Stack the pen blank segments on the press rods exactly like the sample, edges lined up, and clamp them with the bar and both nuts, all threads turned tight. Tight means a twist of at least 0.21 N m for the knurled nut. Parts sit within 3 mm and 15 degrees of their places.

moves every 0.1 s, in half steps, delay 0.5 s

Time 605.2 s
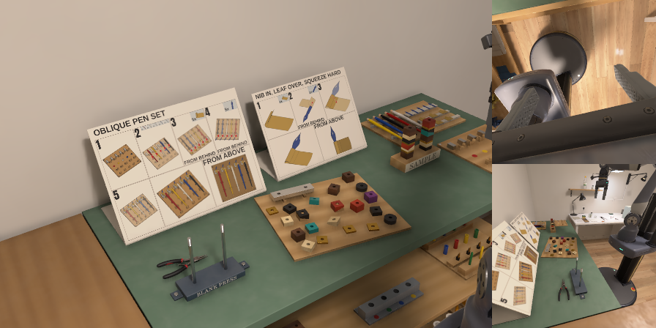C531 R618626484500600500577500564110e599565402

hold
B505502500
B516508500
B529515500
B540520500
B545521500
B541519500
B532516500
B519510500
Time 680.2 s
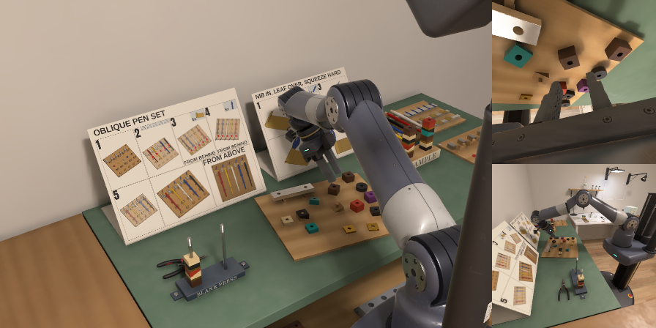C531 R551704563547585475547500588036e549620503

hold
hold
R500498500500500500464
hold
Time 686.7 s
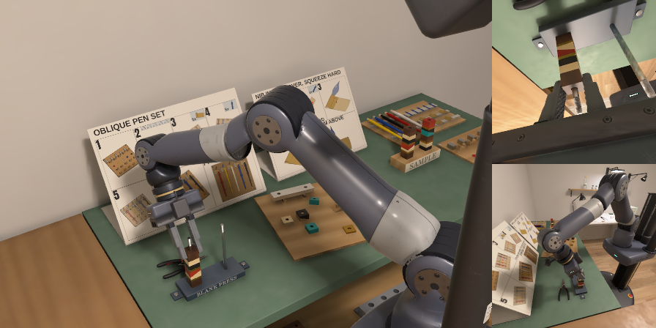C531 R461693476529585455585500553035e510606463

R482474536
R473464557500502500500
R478458571
R520472568500504500500
R563490558500508500500
R589504545500510502500
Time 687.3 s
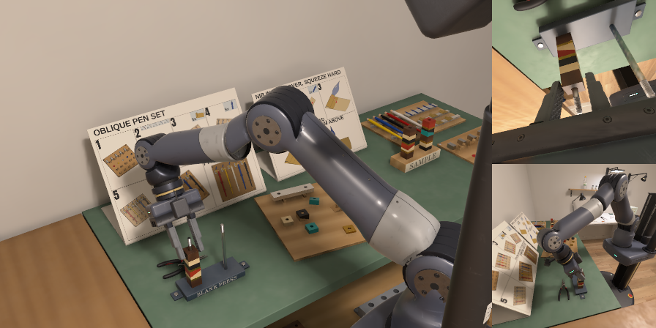C531 R460692479529585455585500553034e509608465

R596512538500510502500
R600514535500510500500
R597514534500510500500
R597514534500510500500
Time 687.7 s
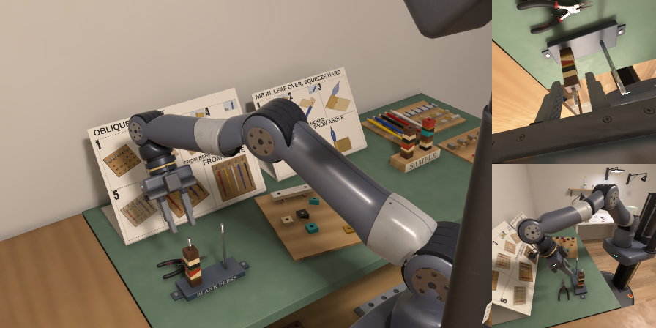C531 R460685493528585455586499551034e512612472

R597514534500508498500
R598514536500508498500
R597514534502510500500
R599512533502510500500
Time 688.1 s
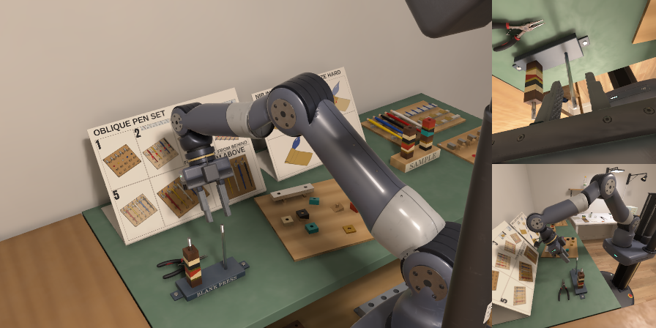C531 R480688502523585452590500544034e524602476

R597512534500508500500
R597516534500508500500
R597514534500510500497
R595514534500510500500
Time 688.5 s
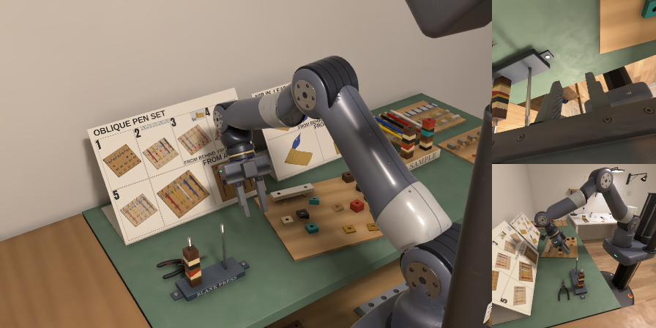C531 R501692510520585451593500537034e535597481

R597514534500510498500
R595514534502510498500
R595514534502508500500
R595516532500508500500
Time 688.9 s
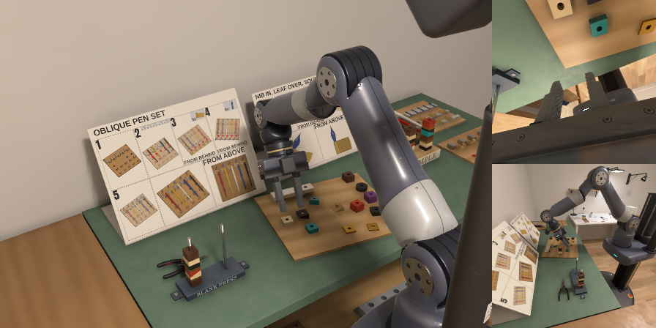C531 R523695518516585449595500530034e546596486

R595516534500510500500
R595514534502510500500
R591514531502508498500
R572510526500506498500
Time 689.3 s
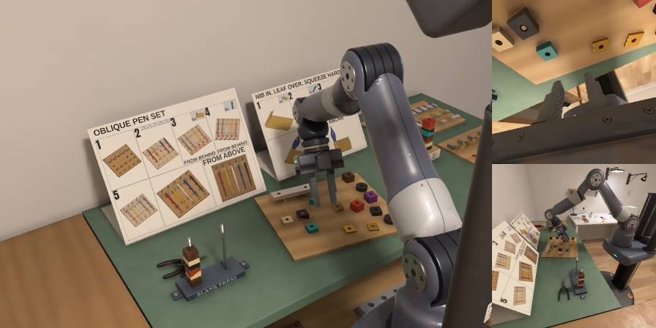C531 R541698525513585448597500523031e555597490

R552508517500504500500
R528502507
R508500501
hold
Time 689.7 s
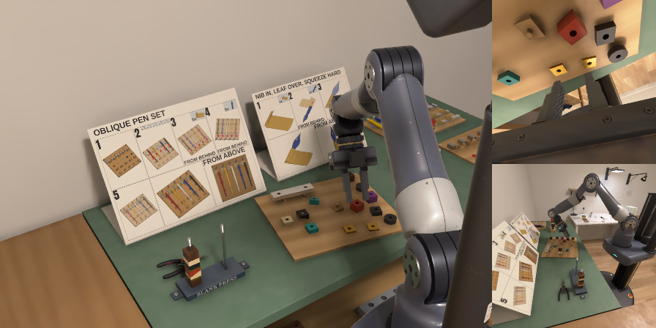C531 R562702533508585448599500516031e566601496

hold
hold
R500498498500502500500
R500506498
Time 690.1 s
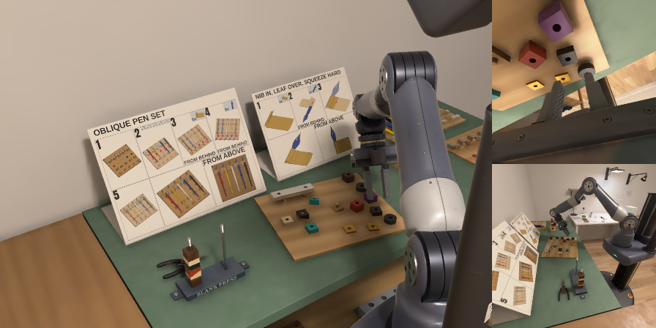C531 R574704537507585447599500513031e573604499

R498520500
R498532500500502500500
R498540500
R500538498
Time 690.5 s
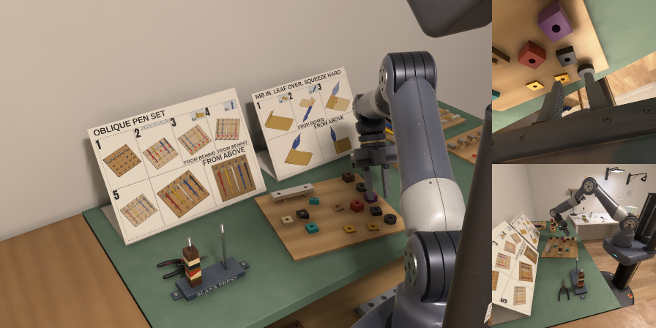C531 R574704537507585447599500513031e573604499

R500526498
R500514498
hold
hold
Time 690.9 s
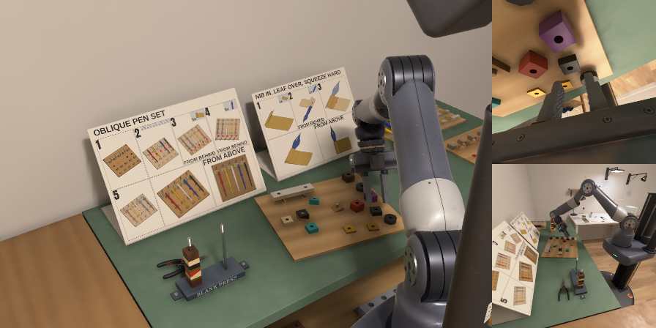C531 R574709538506585447599500511031e573607500

R502498498500500500469
hold
hold
hold
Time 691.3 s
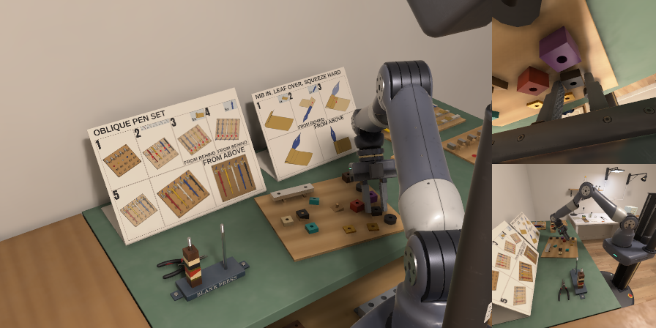C531 R574714538506585447599500511031e573610503

hold
hold
hold
hold
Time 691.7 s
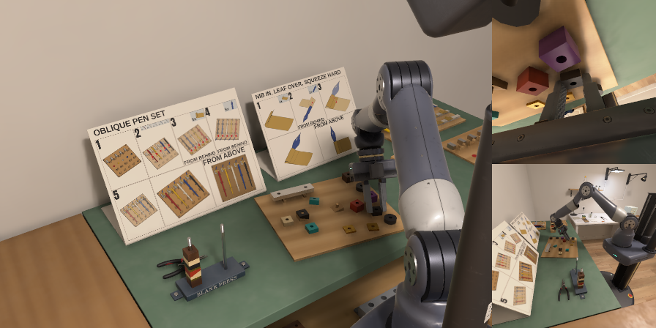C531 R574714538506585447599500511025e573610503

R498500498
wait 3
R499478496
R493458495
R469448483502496500500
R444448467500492500500
R423456456500490500500
R417466454500490500500
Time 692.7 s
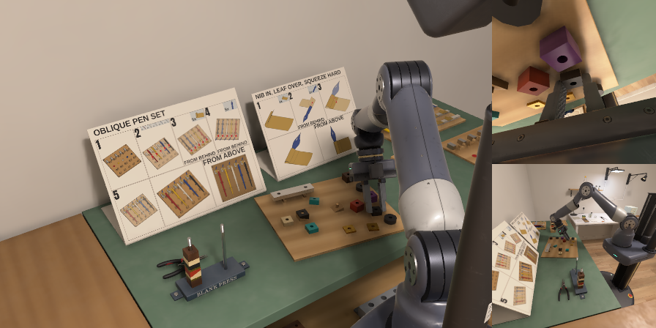C531 R573713537506585447599500511025e573609502

R415470454498488500500
R415470454498488500500
R414472452500488500500
R413472452500490502500
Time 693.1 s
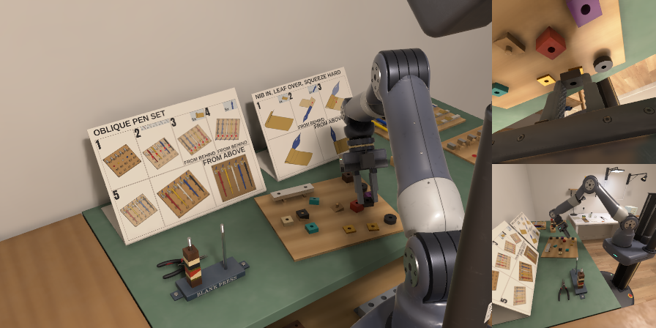C531 R562702532509585448599500516025e566600495

R415472454500490502500
R415470456498488500500
R415470454498488500500
R415472454500490500500
